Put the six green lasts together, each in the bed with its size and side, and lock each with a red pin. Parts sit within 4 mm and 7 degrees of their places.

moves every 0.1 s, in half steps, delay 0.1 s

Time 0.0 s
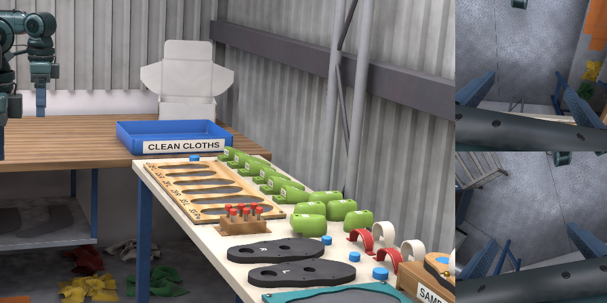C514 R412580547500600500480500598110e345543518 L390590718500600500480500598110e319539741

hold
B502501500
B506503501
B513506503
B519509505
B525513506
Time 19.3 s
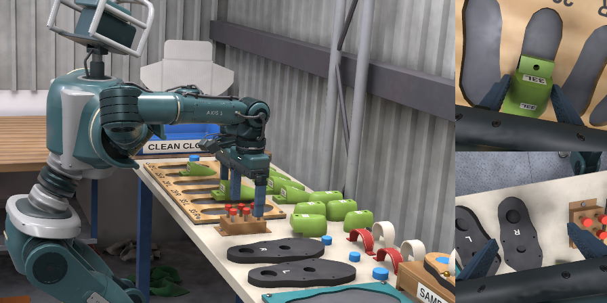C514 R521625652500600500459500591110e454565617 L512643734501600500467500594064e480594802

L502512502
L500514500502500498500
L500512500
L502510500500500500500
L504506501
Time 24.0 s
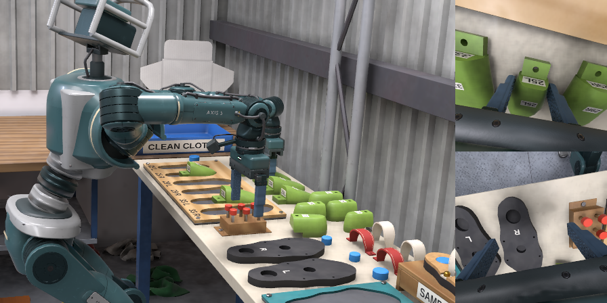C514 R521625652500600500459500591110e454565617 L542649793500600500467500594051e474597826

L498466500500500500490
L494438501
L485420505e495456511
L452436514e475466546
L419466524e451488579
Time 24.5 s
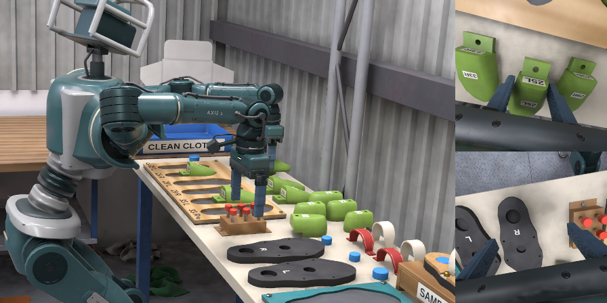C514 R521626652500600500459500591110e454565617 L540637793500600500467500594051e473590827

L401488531
L394498531
L397502528
L395502529
L397500530
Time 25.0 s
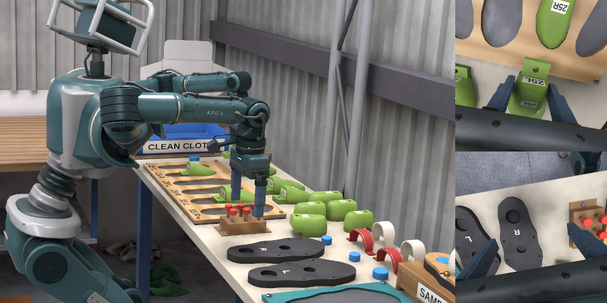C514 R521626652500600500459500591110e454564617 L515632801501600500467500594051e457591849

L395500529
L395502529e415500550
L399506528
L417528524
L441550517
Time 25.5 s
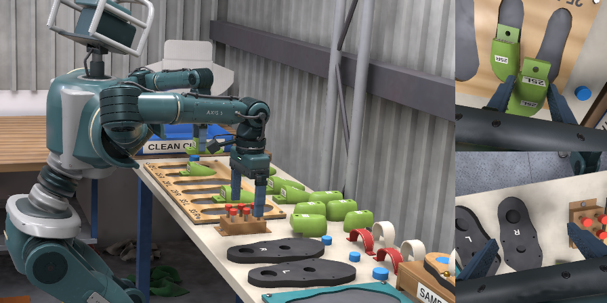C514 R521625652500600500459500591110e454564617 L486632810501600500467500594051e435592864

L467552509
L491538504
L500520500
hold
hold
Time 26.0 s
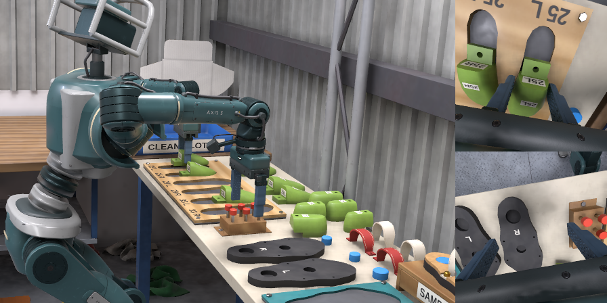C514 R521625652500600500459500591110e454564617 L478643813500600500467500594051e426597868

hold
L500504502502500498500
L502512502
L502514502
L502512502
L502510500
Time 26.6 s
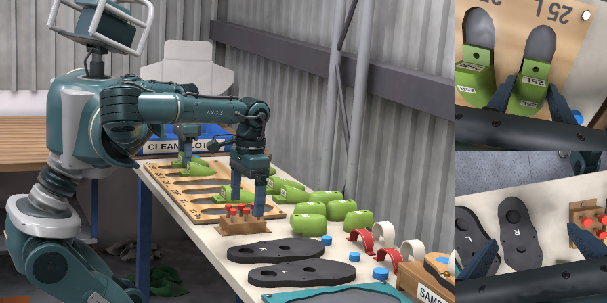C514 R521625652500600500459500591110e454564617 L478645813501600501467500594051e426598868

L502508500
hold
hold
L500500500500500500510
L500500500500500500509
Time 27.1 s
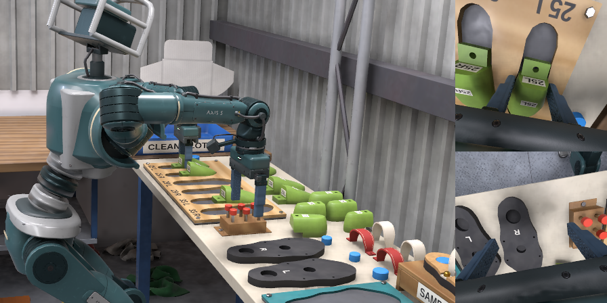C514 R521625652500600500459500591110e454564617 L479647814501600501467500594051e426599868

hold
hold
R502500500500500500460 L500498500
R513500507500500500460 L500486500
R529502517500500500460 L500468500
R550504532500500500460 L500440498
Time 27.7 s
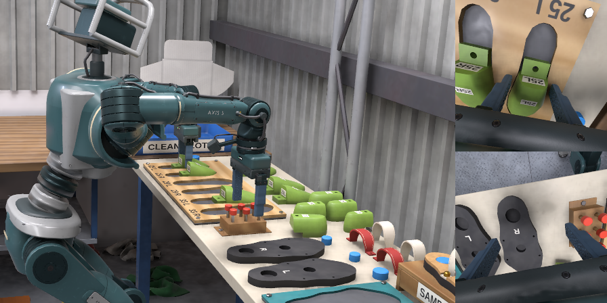C514 R522625653500600500459500591100e456565617 L479646814501600501467500594060e426598868

R570506545500500500462 L500418500
R570506543 L500418500
R561506539 L500426500
R558506536 L500430500e508452494
R561508537e600648547 L497432512e488436497
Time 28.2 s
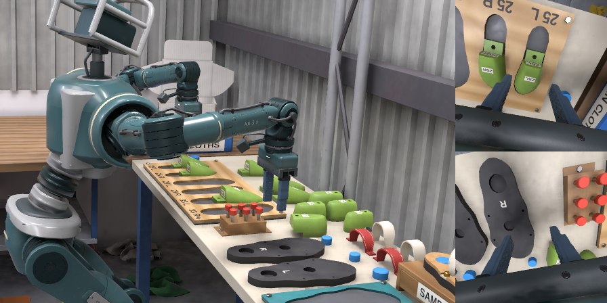C514 R539627663500600500459500591055e479581618 L479626813501600501467500594060e429590867

R566508542500502500500e596616567 L495428523500498500500e474434498
R573504549e584552571 L488440542500496500500e462460504
R580504553498500500500e573514568 L479468573500496500500
R588506557e570496571 L476490597500496500500
R589506557500502500500e565484574 L474500605500496502500
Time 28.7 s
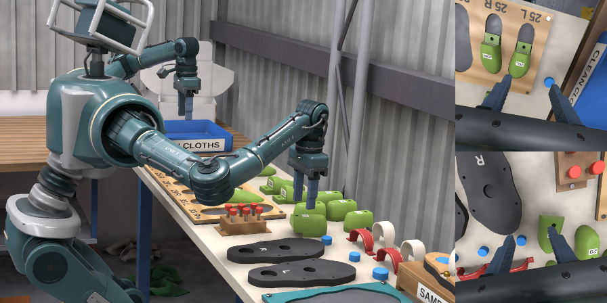C514 R558629674499600500460499592053e503605634 L476610823501600501465499594060e420579868

R590508555e557474575 L474500603500496502500
R588510555500502498500e554470580 L473500602500496500500
R586514553499502496500e544480584 L473502601502496500500
R583526550e541488591 L476506597502496500500
R569530540500502498500e530492585 L480508580
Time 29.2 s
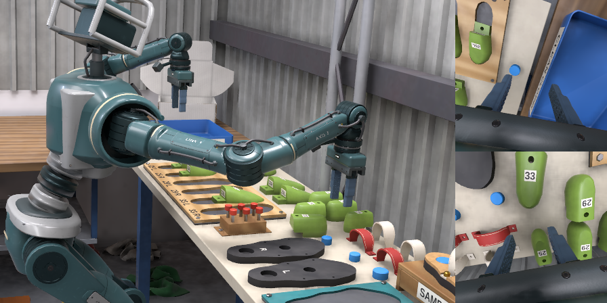C514 R583631689499600500462500593053e520599656 L470610852500600500461500592060e402584871

R547526527e515492559 L485510556
R527516514 L492506533502498500500
R512508503 L497502512
hold
hold
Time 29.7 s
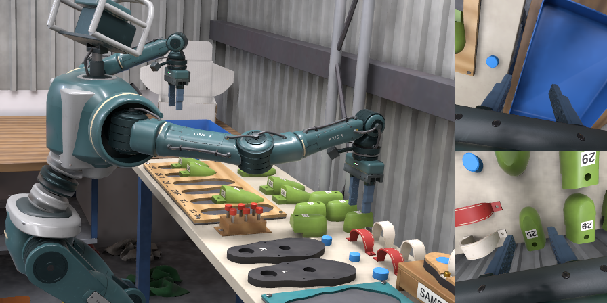C514 R594637696499600500463500593053e525597671 L467612866500600500459500591060e397586871

hold
R500520500500496498500
R500542500500494498500
R500550500
R502542500
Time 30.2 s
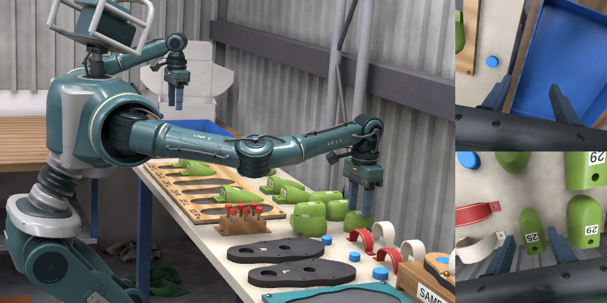C514 R594641695500600500461500592053e525600669 L467612866500600501459499591060e397586871

R502530500
R500518500
R500508500
hold
hold
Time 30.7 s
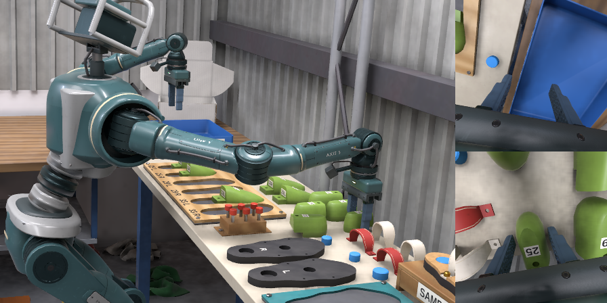C514 R594649696500600500460500592053e524603669 L467612866500600501459499591060e397586871

R500500500500500500460
R500500500500500500460
R500500500500500500460
R500500500500500500460
R500498500500500500490
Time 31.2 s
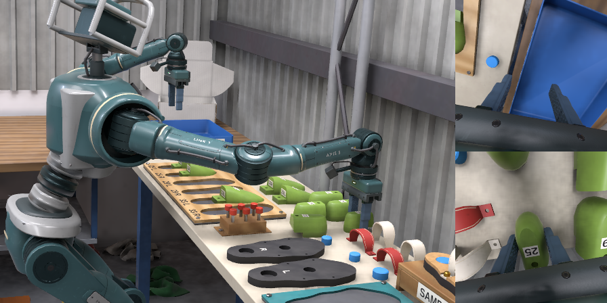C514 R594649696500600500460500592041e524603669 L467612866500600501459499591060e397586871

R500484500500500500490
R500466500500500500490
R498438502
R490418508
R465430529
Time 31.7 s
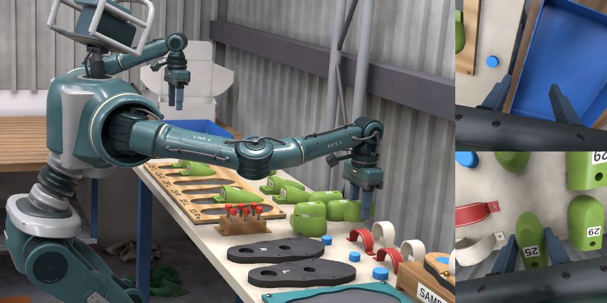C514 R594639696500600500460500592041e525600669 L467612866500600501459499591060e397586871

R439458550
R427480561e489502467
R419494566e493488470
R415500569e495488478
R414502571502502502500e496490489
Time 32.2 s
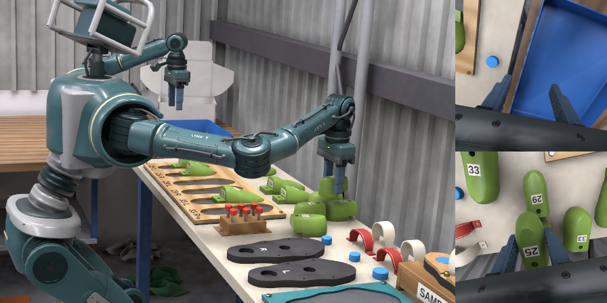C514 R576630711501600500460501592041e523597663 L467612866500600501459499591060e397586871

R417502569e500492500
R417502569e503482505
R416502571500502500500e506490518
R417500569e508500527
R416500571e511490533
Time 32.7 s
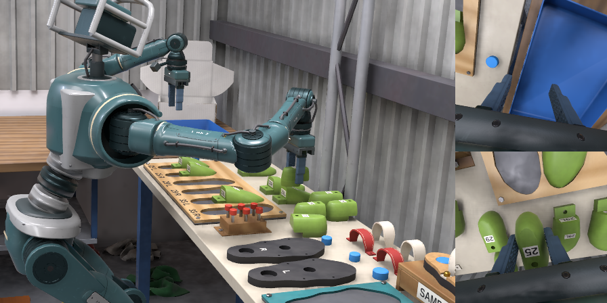C514 R553630731501600500462501592041e523595663 L467612866500600501459499591060e397586871

R417502569e510480537 Le500502500
R418500570e510484545
R418500570500502502500
R416500571
R419500568
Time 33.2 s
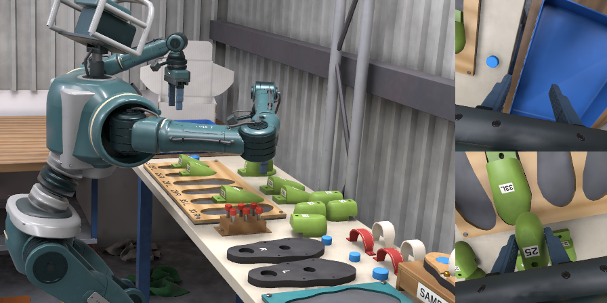C514 R530631751500600500463501593041e526592676 L467612866500600501459499591060e397586871

R417500569502500500500
R419500568502502500500
R417500569
R418500570e490490582
R419500568e483486584
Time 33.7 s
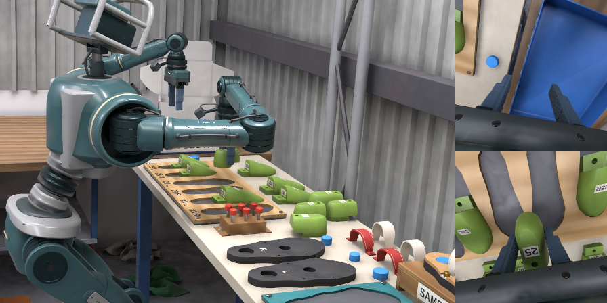C514 R508631771500600500464500593041e527591697 L467612866500600501459499591060e397586871

R417500569
R418500570500502500500
R418498570
R419500568
R419500568
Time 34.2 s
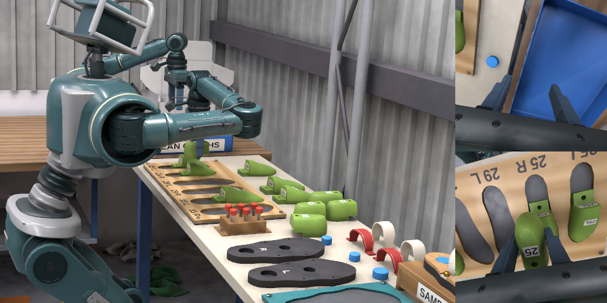C514 R485631790500600500465500594041e520589722 L467612866500600501459499591060e397586871

R418502570502502500500
R421508566
R439534550
R464560531
R487558513e492522508
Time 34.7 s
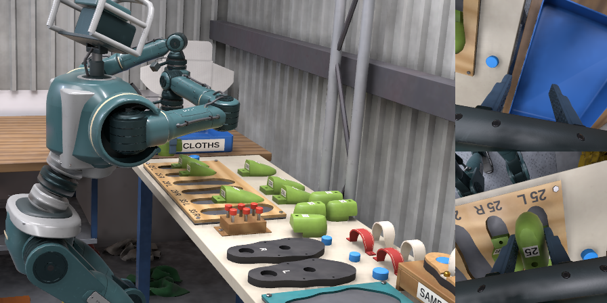C514 R466636807500600500465500594041e506589743 L467612866500600501459499591060e397586871

R495542503
R500520500
hold
hold
hold
R505496503
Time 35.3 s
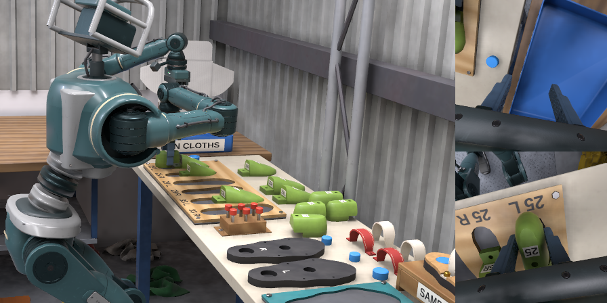C514 R465644808500600501465499594041e505593744 L467612866500600501459499591060e397586871

R508496508
R508502508500498502500
R507508506
R506512501500500500500
R502512500
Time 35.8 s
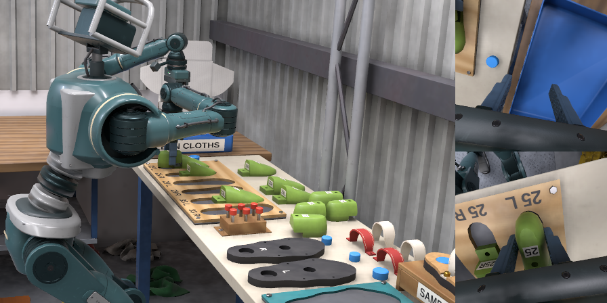C514 R467644810499600500465499594041e505594744 L467612866500600501459499591060e397586871

R500510500
R500508500
R500506500
hold
hold
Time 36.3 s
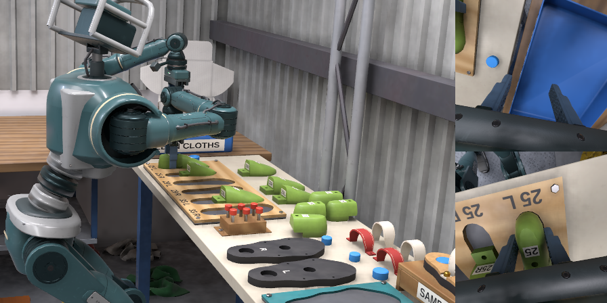C514 R467647810500600501465499594041e505595744 L467612866500600501459499591060e397586871

R500500500500500500510
R500500500500500500508
hold
hold
R500498500
R500486500
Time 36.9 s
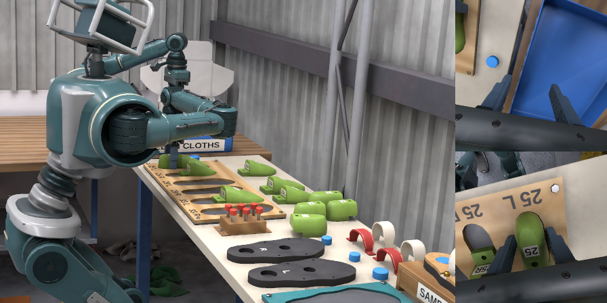C514 R467647810500600501465499594049e505595744 L467612866500600501459499591060e397586871

R502468500
R514444501
R532430503500500500522
R563450504
R590480508
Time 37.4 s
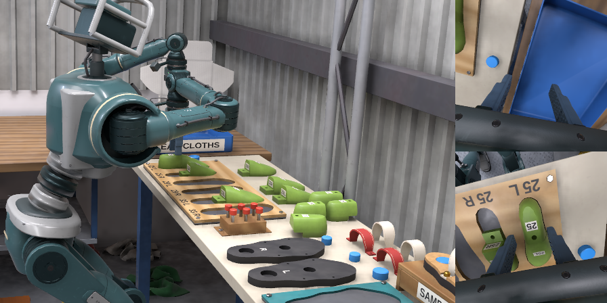C514 R472634810500600501465499594054e505590743 L467612866500600501459499591060e397586871

R603496509
R603500509500502500500e517492481
R605500509
R605498509
R605500509
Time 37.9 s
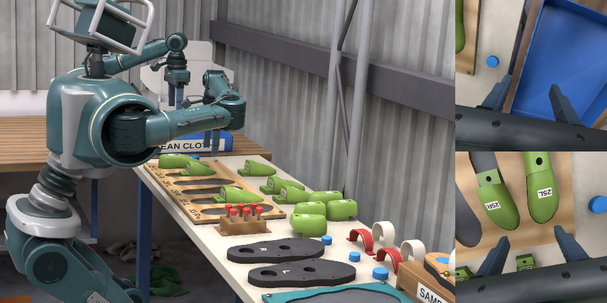C514 R501633812499600500466499594071e510588738 L467612866500600501459499591060e397586871

R602502511
R598506510500502498500
R588510508
R566512507
R542510505
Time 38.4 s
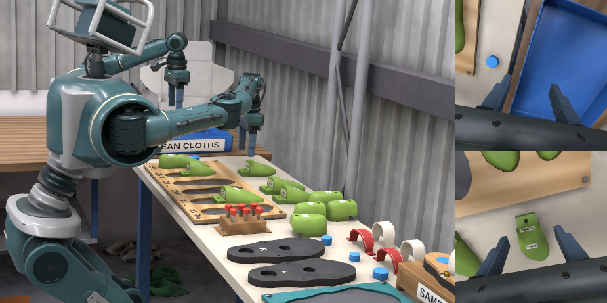C514 R527635813499600500467500594071e507588741 L467612866500600501459499591060e397586871

R518506502
hold
hold
R500500502
hold
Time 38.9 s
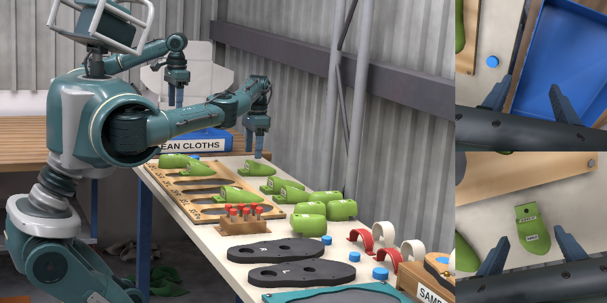C514 R531636814500600500466500594071e505588744 L467612866500600501459499591060e397586871

hold
R500522498
R500544498500498500500
R502552498
R500546498
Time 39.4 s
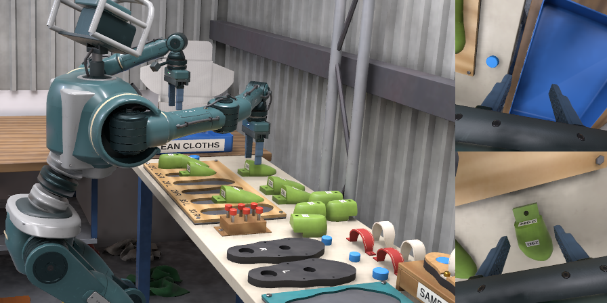C514 R531642814500600500466500594071e505591743 L467612866500600501459499591060e397586871

R500532500
R500520500
hold
hold
hold
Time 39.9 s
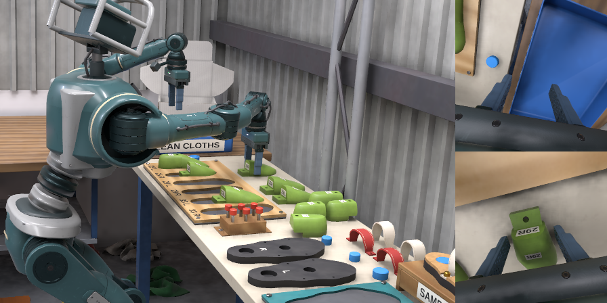C514 R531648813500600500466500594071e506595743 L467612866500600501459499591060e397586871

R500500500500500500460
R500500500500500500460
R500500500500500500460
R500500500500500500460
R500500500500500500490
R500500500500500500490
R500492500500500500490
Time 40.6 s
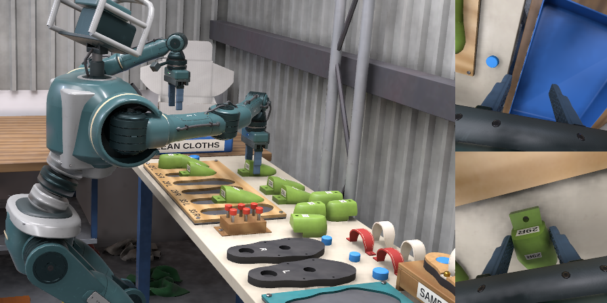C514 R531648813500600500466500594058e506595743 L467612866500600501459499591060e397586871

R500478500e497480503 Le500500500
R498452498
R497426493
R490426479 L500500500
R481454457
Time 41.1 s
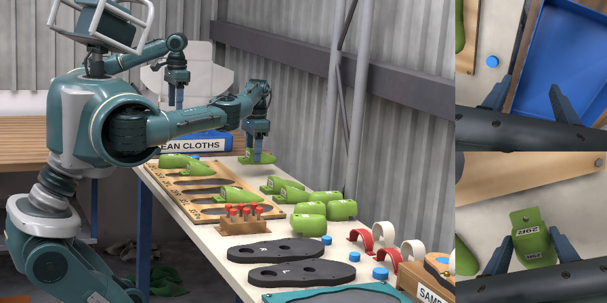C514 R531636812500600500466500594058e507589742 L467612866500600501459499591060e397586871

R475480441
R467492427e555500420
R458496413e552500407
R456498404
R457500402498500502500
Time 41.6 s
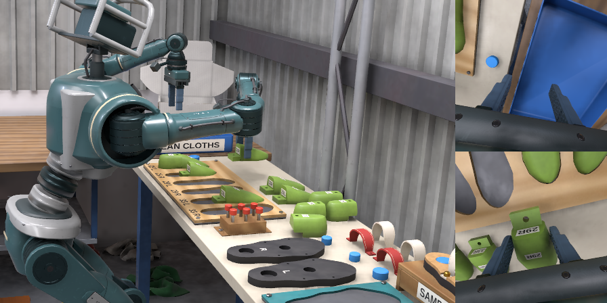C514 R521632793501600501466500594058e520587721 L467612866500600501459499591060e397586871

R455500401
R454502403
R456502404
R456500404
R460516415
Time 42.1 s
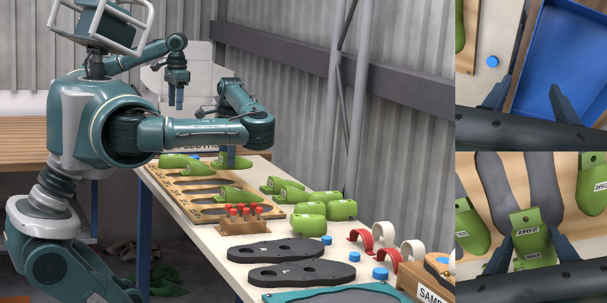C514 R509632767500600500466500594058e527590697 L467612866500600501459499591060e398586871

R468544433
R483552459
R493544484
R498526498
R500510500
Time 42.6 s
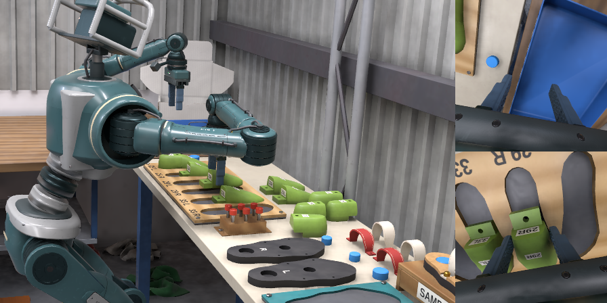C514 R503642754500600500466500594058e527596684 L467612866500600501459499591060e398586871

hold
hold
R498508500
R498514500502500498500
R500516500
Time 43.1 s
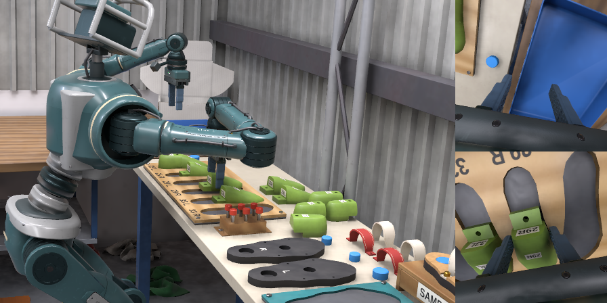C514 R502644754500600500466500594058e527597683 L467612866500600501459499591060e398586871

R500514500
R502510502
R505508503500500500500
hold
hold
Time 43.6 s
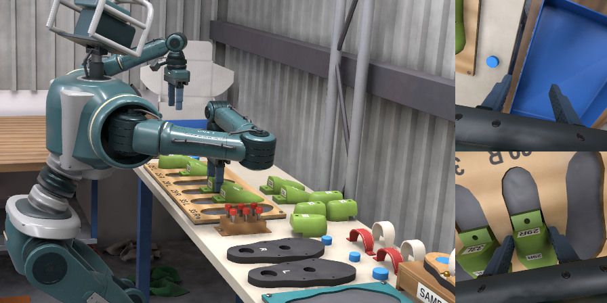C514 R502646754500600501465499594056e527599683 L466611866500600501459499591060e398586871

R504504501500500498510e501492496
R500498500500500498508
R498484500
R500468500
R515448499
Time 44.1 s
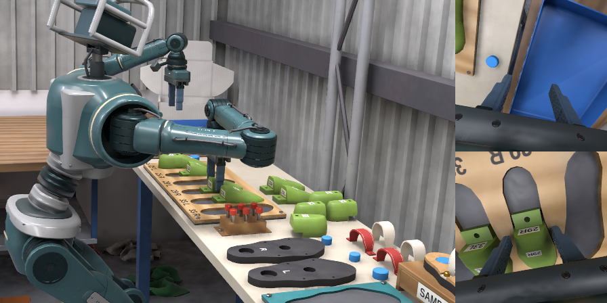C514 R502644754500600501466500594064e527597683 L467612866500600501459499591060e397586871

R537436498500500500507
R567454495
R590482492
R601496490
R603500491500500500500
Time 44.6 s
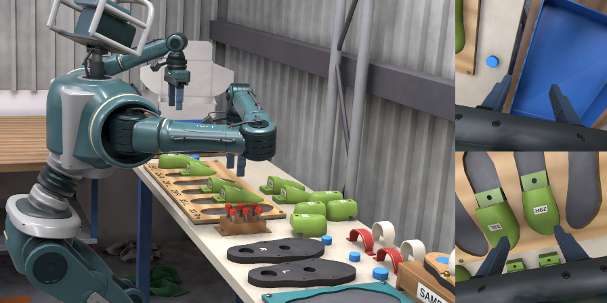C514 R519633752500600501466499594071e527592679 L467612866500600501459499591060e397586871

R602500493
R602502493
R598506492e501492506
R588510493
R567510495
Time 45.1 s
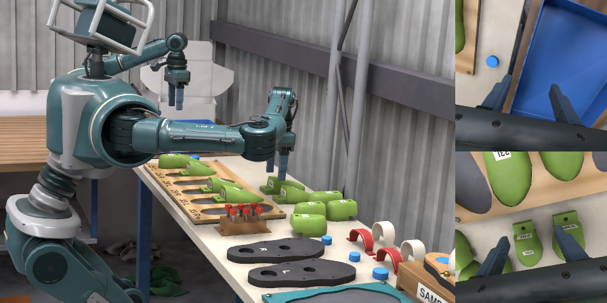C514 R547634749500600500466500594071e526592677 L467612866500600501459499591060e397586871

R542510497
R518506500
hold
hold
R500524498500502500500
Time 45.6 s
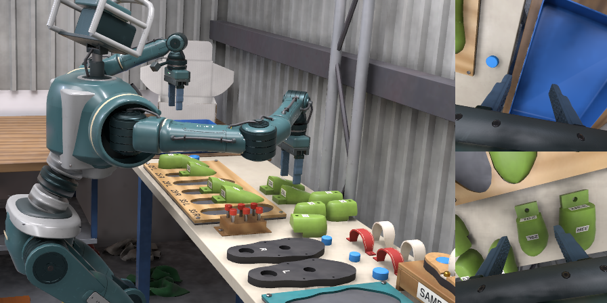C514 R555635749500600500465500594071e527592679 L467612866500600501459499591060e397586871

R502546498
R502554498
R500550500
R500534500
R500520500
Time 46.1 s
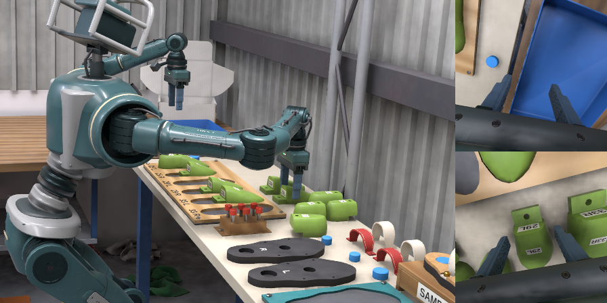C514 R555647748500600500466500594071e527597679 L467612866500600501459499591060e397586871

hold
R500502500
R500500500500500500460
R500500500500500500460
R500500500500500500460
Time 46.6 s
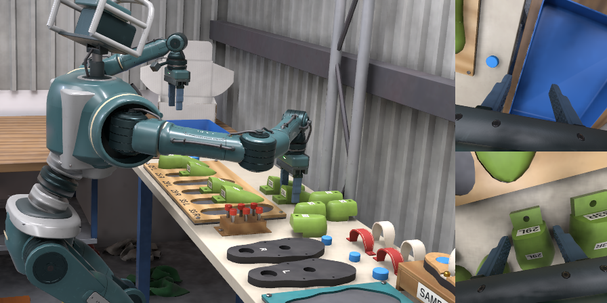C514 R555649748500600500466500594064e526598679 L467612866500600501459499591060e397586871

R500500500500500500460
R500496500500500500490
R500484500500500500490
R498466502500500500490
R495440503
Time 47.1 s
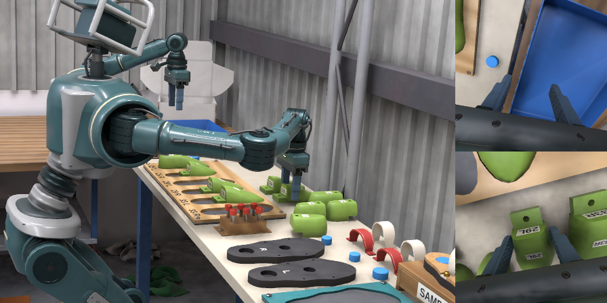C514 R555647748500600500466500594058e527598679 L467612866500600501459499591060e397586871

R486420507e501460506 Le500498500
R455436518e501468506
R423466532e501482515
R409488539
R403496539
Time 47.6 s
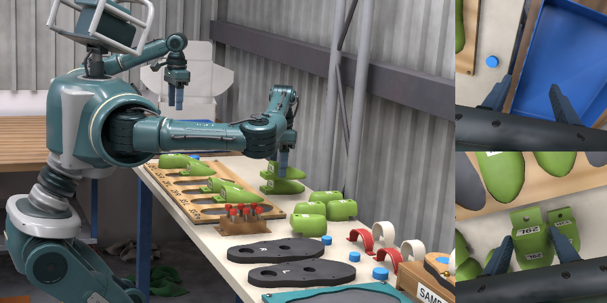C514 R543633754500600500466500594058e527591681 L467612866500600501459499591060e397586871

R403498539500500500500
R403500539
R404500542
R402500541
R405500540
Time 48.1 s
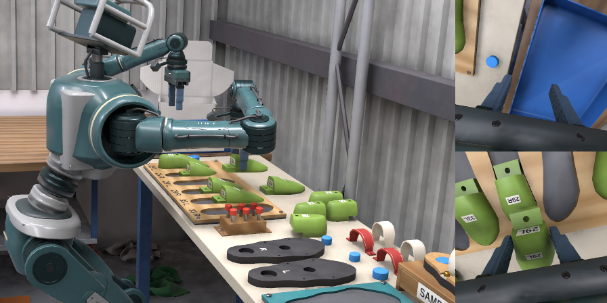C514 R516632766501600500466500594058e527591691 L467612866500600501459499591060e398586871

R410504537
R423526532
R443548524
R468548513
R489536504
